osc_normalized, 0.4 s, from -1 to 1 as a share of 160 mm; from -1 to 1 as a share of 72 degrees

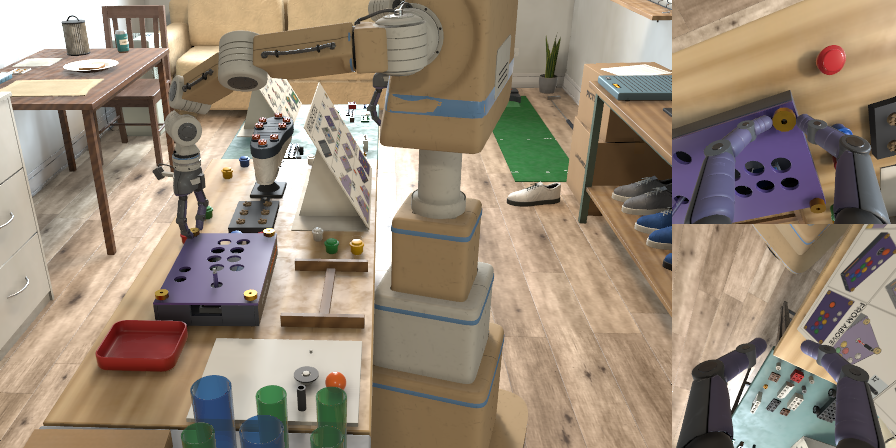R 237 -369 162, 0 0 -100, 72 69 0, 36, tips 0 -27 146, 0 26 147. L 494 280 74, 1 0 -100, 2 -100 0, 25, tips 0 21 146, 0 -21 147. Base. Camera -313 1497 749, 32 -84 -43, -94 -35 -2

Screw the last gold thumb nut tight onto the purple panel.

[0.000, 0.000, 0.000, 0.000, 0.000, 0.000, 0.43, 0.000, 0.000, 0.000, 0.000, 0.000, 0.000, 0.000, 0.000, 0.000, 0.000, 0.000, 0.000, 0.47, 0.000, 0.012, 0.000, 0.000, -0.012, -0.001, 0.000, 0.000, 0.000]
